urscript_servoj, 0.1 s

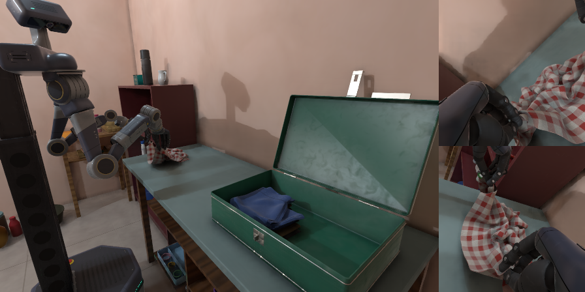R joints 49 21 -61 110 43 -83 -29, 432 -86 114, 5 6 -100, 59 81 8, 0, tips 16 46 122, 26 52 125, 4 53 124, -13 48 122, -28 50 109. L joints -6 -12 4 123 13 -58 -14, 434 143 108, 30 -8 -95, -92 25 -31, 0, tips 15 -51 120, 23 -54 124, 3 -53 124, -13 -50 121, -28 -52 109. Torso joints 592. Base. Camera 42 -1211 450, 54 79 -28, 82 -57 -3
servoj([0.8497, 0.3700, -1.0576, 1.9229, 0.7427, -1.4504, -0.5021]) # right
rq_move(255) # right
set_thumb([0.016, 0.046, 0.122]) # right
set_index([0.026, 0.052, 0.125]) # right
set_middle([0.004, 0.053, 0.124]) # right
set_ring([-0.013, 0.048, 0.122]) # right
set_little([-0.028, 0.050, 0.109]) # right
servoj([-0.1086, -0.2075, 0.0638, 2.1510, 0.2270, -1.0052, -0.2406]) # left
rq_move(255) # left
set_thumb([0.015, -0.051, 0.120]) # left
set_index([0.023, -0.054, 0.124]) # left
set_middle([0.003, -0.053, 0.124]) # left
set_ring([-0.013, -0.050, 0.121]) # left
set_little([-0.028, -0.052, 0.109]) # left
set_torso([0.592])
set_base([0.000, 0.000, 0.0000])

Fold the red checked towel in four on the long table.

servoj([0.8462, 0.4110, -1.0175, 1.9521, 0.7881, -1.4776, -0.4737]) # right
set_thumb([0.018, 0.067, 0.111]) # right
set_index([0.020, 0.038, 0.119]) # right
set_middle([0.005, 0.046, 0.121]) # right
servoj([-0.0983, -0.1360, 0.0999, 2.1802, 0.3066, -1.1274, -0.3143]) # left
rq_move(254) # left
set_thumb([0.019, -0.066, 0.112]) # left
set_index([0.020, -0.041, 0.119]) # left
set_middle([0.004, -0.047, 0.121]) # left
